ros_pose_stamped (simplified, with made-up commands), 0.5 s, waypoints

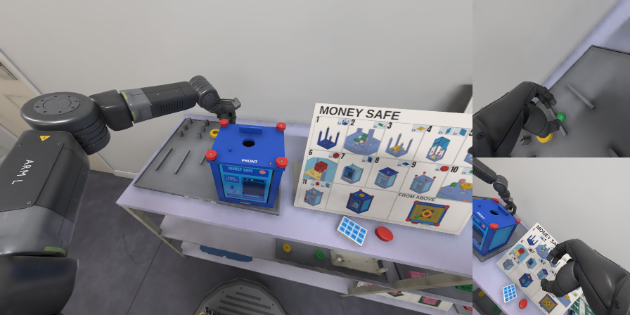R 323 -257 324, 25 7 -97, 93 25 26, 40, tips 15 19 124, 24 74 126, 6 74 125, -10 40 66, -21 39 59. L 689 173 64, 0 0 -100, -97 25 0, 30, tips 15 -24 124, 24 -69 125, 6 -69 125, -10 -41 66, -22 -39 59. Base. Head 12 38. Camera 156 16 469, 67 16 -73, 20 -98 -3
right_pose: {position: {x: 0.3233, y: -0.2573, z: 0.3235}, orientation: {x: 0.605, y: 0.785, z: 0.106, w: 0.078}}
right_gripper: {position: 0.0400}
right_thumb: {thumb_x: 0.0151, thumb_y: 0.0194, thumb_z: 0.1243}
right_index: {index_x: 0.0239, index_y: 0.0744, index_z: 0.1258}
right_middle: {middle_x: 0.0063, middle_y: 0.0743, middle_z: 0.1252}
right_ring: {ring_x: -0.0097, ring_y: 0.0404, ring_z: 0.0663}
right_little: {little_x: -0.0211, little_y: 0.0391, little_z: 0.0594}
left_pose: {position: {x: 0.6893, y: 0.1731, z: 0.0642}, orientation: {x: 0.613, y: -0.790, z: 0.000, w: 0.001}}
left_gripper: {position: 0.0298}
left_thumb: {thumb_x: 0.0148, thumb_y: -0.0245, thumb_z: 0.1243}
left_index: {index_x: 0.0238, index_y: -0.0693, index_z: 0.1252}
left_middle: {middle_x: 0.0059, middle_y: -0.0693, middle_z: 0.1250}
left_ring: {ring_x: -0.0101, ring_y: -0.0406, ring_z: 0.0657}
left_little: {little_x: -0.0215, little_y: -0.0389, little_z: 0.0595}
base: {forward: 0.0000, left: 0.0000, turn_left: 0.000}
head: {pan: 0.202, tilt: 0.663}

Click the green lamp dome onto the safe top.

right_pose: {position: {x: 0.3236, y: -0.2571, z: 0.3234}, orientation: {x: 0.605, y: 0.785, z: 0.106, w: 0.078}}
right_thumb: {thumb_x: 0.0152, thumb_y: 0.0189, thumb_z: 0.1243}
right_index: {index_x: 0.0239, index_y: 0.0744, index_z: 0.1257}
right_middle: {middle_x: 0.0063, middle_y: 0.0747, middle_z: 0.1252}
right_ring: {ring_x: -0.0098, ring_y: 0.0405, ring_z: 0.0663}
right_little: {little_x: -0.0208, little_y: 0.0390, little_z: 0.0595}
left_pose: {position: {x: 0.6891, y: 0.1744, z: 0.0258}, orientation: {x: 0.609, y: -0.793, z: 0.000, w: 0.001}}
left_gripper: {position: 0.0300}
left_thumb: {thumb_x: 0.0150, thumb_y: -0.0247, thumb_z: 0.1243}
left_index: {index_x: 0.0238, index_y: -0.0686, index_z: 0.1252}
left_middle: {middle_x: 0.0059, middle_y: -0.0688, middle_z: 0.1250}
left_little: {little_x: -0.0215, little_y: -0.0390, little_z: 0.0596}
base: {forward: 0.0001, left: -0.0001, turn_left: 0.000}
